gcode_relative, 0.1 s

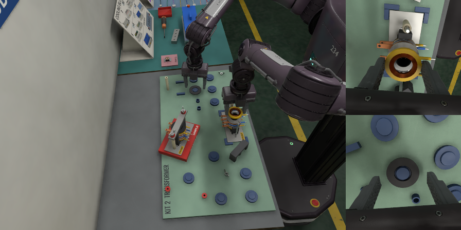R 521 -215 836, 0 0 -100, -97 25 0, 73. L 386 2 898, 0 0 -100, -100 -1 0, 57. Base. Camera 587 587 1659, 4 -61 -79, -100 4 -9

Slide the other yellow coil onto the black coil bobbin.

T1 G91 G1 X0.1 Y-0.2 Z-6.8
T2 G91 G1 X-0.3 Y1.2 Z-5.7 A0.0 B0.0 C0.0 S48.0
